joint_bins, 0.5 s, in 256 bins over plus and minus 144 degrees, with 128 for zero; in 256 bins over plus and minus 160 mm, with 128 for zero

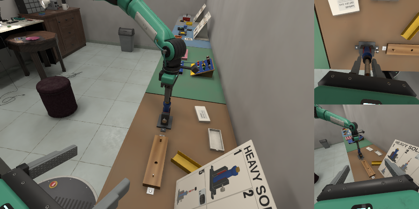R joints 1 7 1 128 -113 79 -46, 484 -97 316, 40 87 -30, 91 -41 5, 110. L joints 83 55 -110 93 -95 65 28, 587 367 157, 0 0 -100, -20 -98 0, 33. Torso joints 801. Camera 591 -228 564, -7 79 -61, 99 13 5

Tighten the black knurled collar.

128 128 128 128 128 128 128 255 127 128 130 128 127 129 181 75 129
